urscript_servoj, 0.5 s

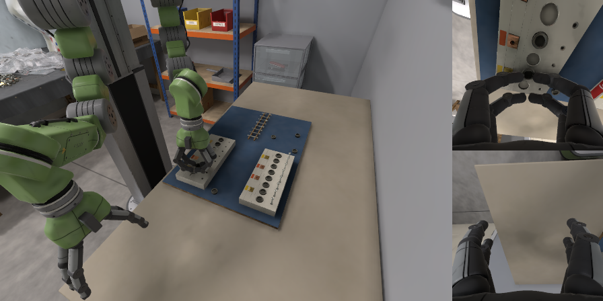R joints 47 -9 57 70 65 -144 -77, 403 -501 91, 18 0 -98, 0 100 0, 126, tips 18 -74 147, 18 74 147, -18 74 147, -18 -74 147. L joints -48 6 47 55 142 122 23, 409 -201 46, 5 -16 -99, 96 27 0, 13, tips 18 15 131, 18 -14 132, -18 -9 129, -18 9 129. Torso joints 692. Base. Camera 708 -557 516, -35 67 -66, 90 44 -3
servoj([0.8266, -0.1543, 0.9975, 1.2233, 1.1347, -2.5179, -1.3399]) # right
rq_move(0) # right
set_thumb([0.018, -0.074, 0.147]) # right
set_index([0.018, 0.074, 0.147]) # right
set_middle([-0.018, 0.074, 0.147]) # right
set_ring([-0.018, -0.074, 0.147]) # right
servoj([-0.8438, 0.1074, 0.8123, 0.9574, 2.4823, 2.1318, 0.3996]) # left
rq_move(229) # left
set_thumb([0.018, 0.015, 0.131]) # left
set_index([0.018, -0.014, 0.132]) # left
set_middle([-0.018, -0.009, 0.129]) # left
set_ring([-0.018, 0.009, 0.129]) # left
set_torso([0.692])
set_base([0.000, 0.000, 0.0000])

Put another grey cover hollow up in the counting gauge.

servoj([-0.8490, 0.1389, 0.7741, 0.9388, 2.5052, 2.0920, 0.4248]) # left
rq_move(255) # left
set_thumb([0.018, 0.013, 0.130]) # left
set_index([0.018, -0.011, 0.130]) # left
set_middle([-0.018, -0.010, 0.130]) # left
set_ring([-0.018, 0.010, 0.130]) # left
set_base([0.000, 0.000, -0.0001])
